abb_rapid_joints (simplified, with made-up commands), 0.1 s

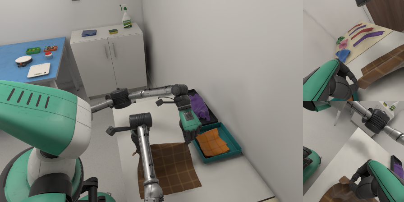R joints 121 30 -76 112 108 -79 -4, 411 33 148, 0 -21 -98, 0 98 -21, 0, tips 15 45 122, 17 54 124, 7 45 63, -10 43 56, -22 41 51. L joints 103 28 -60 73 106 -80 -43, 622 24 136, 1 -14 -99, -5 99 -14, 0, tips 15 -41 123, 16 -56 124, 7 -45 63, -10 -43 56, -22 -42 51. Torso joints 87. Base. Camera 374 -477 802, 16 76 -63, 97 -24 -5
T_ROB_R: MoveAbsJ [121.0,29.6,-75.9,112.1,107.7,-79.4,-4.1], v10, fine, tool0;
T_ROB_R: g_MoveTo 0.0;
T_ROB_R: Set_thumb [14.7,44.6,122.4];
T_ROB_R: Set_index [17.4,53.6,124.2];
T_ROB_R: Set_middle [6.6,44.8,62.9];
T_ROB_R: Set_ring [-9.9,42.7,55.8];
T_ROB_R: Set_little [-21.9,41.5,51.0];
T_ROB_L: MoveAbsJ [103.0,27.7,-60.4,73.4,106.4,-79.6,-42.8], v10, fine, tool0;
T_ROB_L: g_MoveTo 0.0;
T_ROB_L: Set_thumb [15.3,-41.2,122.8];
T_ROB_L: Set_index [16.2,-55.8,124.3];
T_ROB_L: Set_middle [6.9,-45.0,62.9];
T_ROB_L: Set_ring [-9.7,-42.5,55.9];
T_ROB_L: Set_little [-21.9,-41.6,51.1];
Set_torso [87.4];
Set_base [0.0,0.0,0.0];

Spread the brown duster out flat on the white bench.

T_ROB_R: MoveAbsJ [119.7,23.5,-79.4,109.6,103.4,-77.7,-1.7], v300, fine, tool0;
T_ROB_R: Set_thumb [18.5,65.3,112.3];
T_ROB_R: Set_index [20.6,30.6,112.0];
T_ROB_R: Set_middle [6.6,44.8,63.0];
T_ROB_R: Set_ring [-10.0,42.9,55.5];
T_ROB_R: Set_little [-21.5,41.5,51.0];
T_ROB_L: MoveAbsJ [98.3,32.2,-58.8,75.8,107.4,-78.8,-47.2], v300, fine, tool0;
T_ROB_L: Set_thumb [18.6,-64.7,111.8];
T_ROB_L: Set_index [21.1,-32.5,113.1];
T_ROB_L: Set_ring [-10.6,-42.3,55.9];
T_ROB_L: Set_little [-21.6,-41.6,51.1];
Set_base [0.1,-0.2,0.0];
